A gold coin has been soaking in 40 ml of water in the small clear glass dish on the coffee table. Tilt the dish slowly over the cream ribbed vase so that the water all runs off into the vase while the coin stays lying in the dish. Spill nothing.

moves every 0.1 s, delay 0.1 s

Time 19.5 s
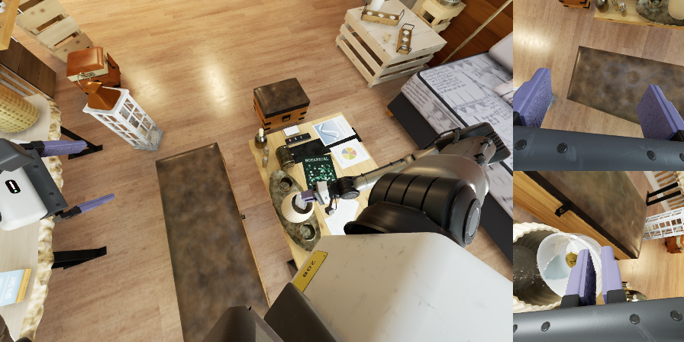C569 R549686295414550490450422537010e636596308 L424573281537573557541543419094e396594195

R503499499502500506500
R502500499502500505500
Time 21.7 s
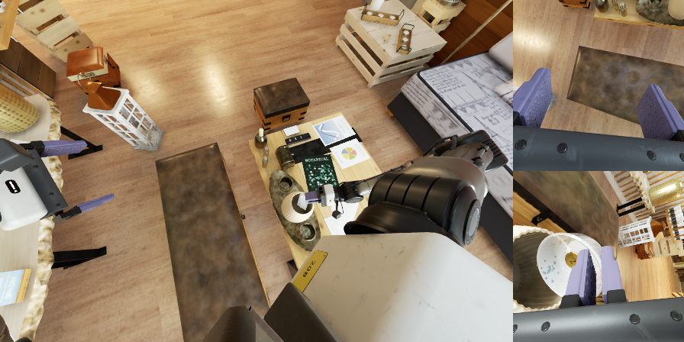C569 R552685294406533493467411531010e637599305 L424573281537573557541543419094e396594195

hold
hold
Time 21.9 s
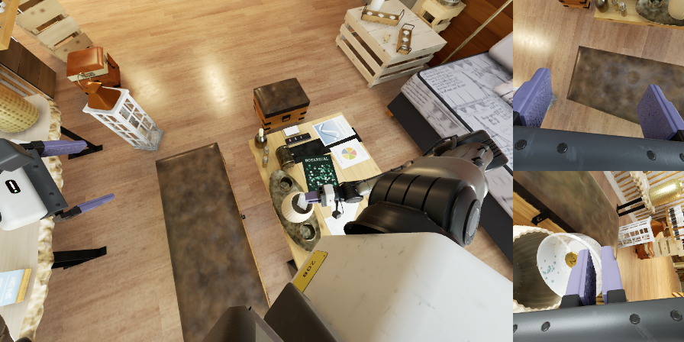C569 R552685294406533493467411531010e637599305 L424573281537573557541542419094e396594195

hold
R499500500500500499500
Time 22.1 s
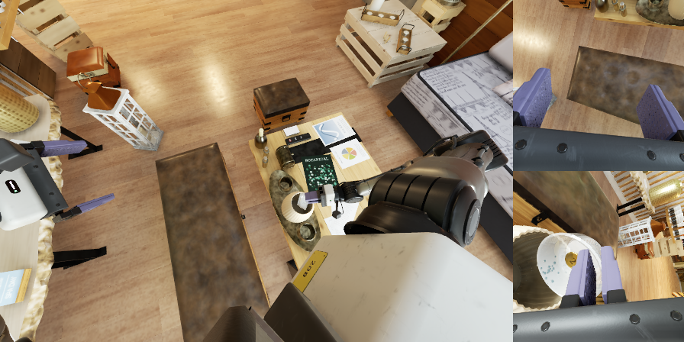C569 R552685294406533493467411531010e637599305 L424573281537573557541543419094e396594195

R499500500499500498500
R498500501498500496500
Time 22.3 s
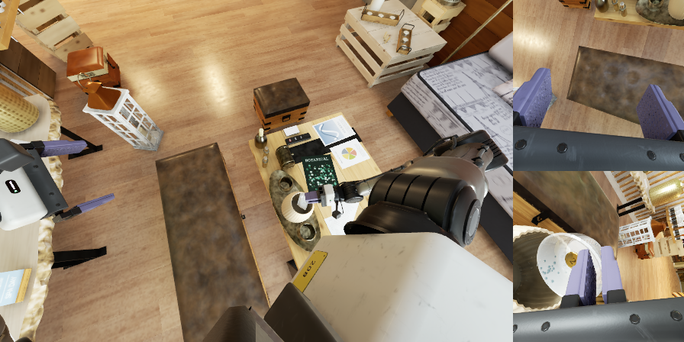C569 R552685294406534493466411531010e637599305 L424573281537573557541542419094e396594195

R497501502498500494500
R495501502497500491500
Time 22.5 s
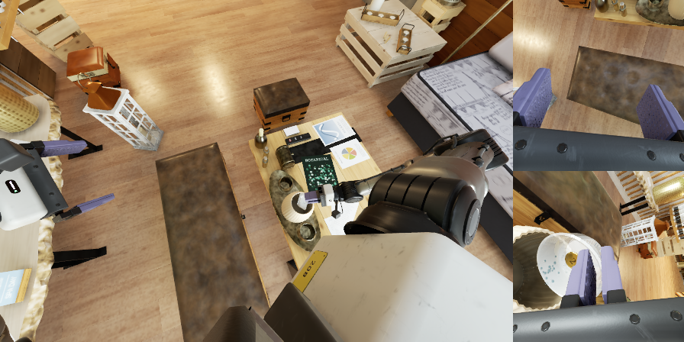C569 R552685294407536493464413533010e637599305 L424573281537573557541542419094e396594195

R494500501496500489500
R493500503496500488500
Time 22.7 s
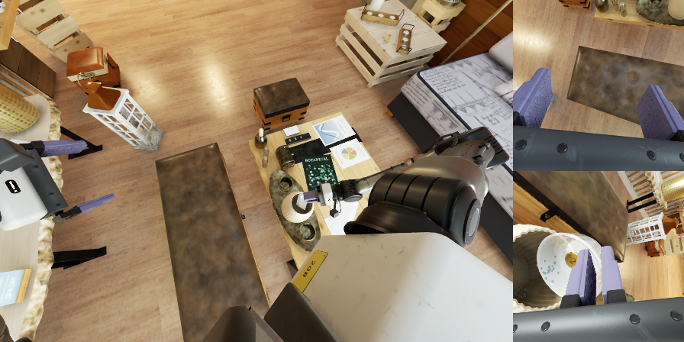C569 R550685294410543492457417535010e637597307 L424573281537573557541542419094e396594195

R493501503495500487500
R493501503495500485500
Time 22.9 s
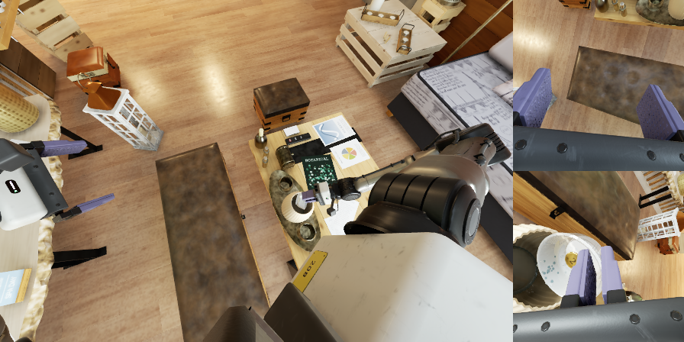C569 R549685294413549491451421537010e636596308 L424573281537573557541543419094e396594195

R493500503494500485500
R493500502494500485500
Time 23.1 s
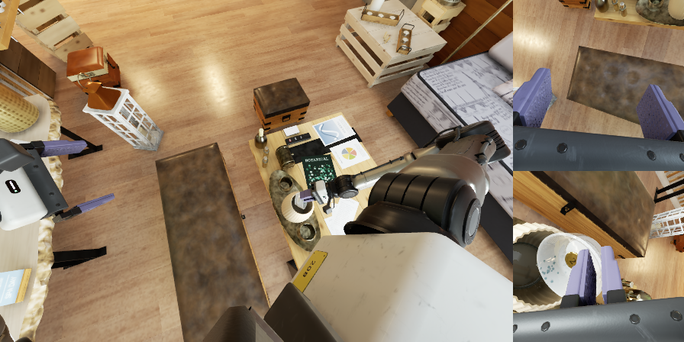C569 R548685295420558489443428540010e636595309 L424573281537573557541543419094e396594195

R493500503494500484500
R493501502494500483500
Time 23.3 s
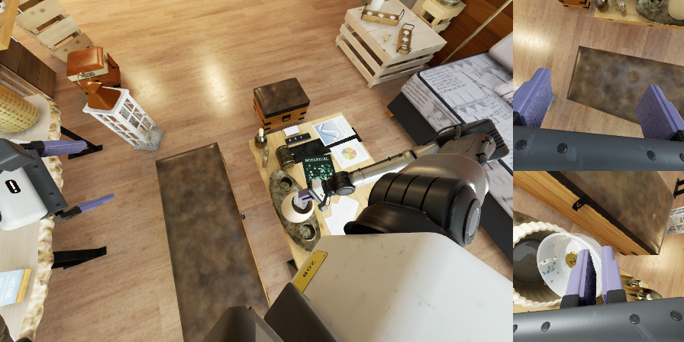C569 R546686296427567486435437543010e636595310 L424573281537573557541543419094e396594195

R494501502494500483500
R494501502494500484500e490508509
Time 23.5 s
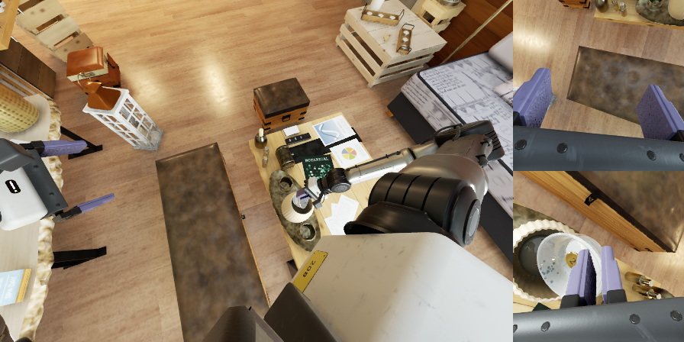C569 R544686296438577482426451546010e634598310 L424573281537573557541542419094e396594195

R495502502494500484500
R496503503494500483500
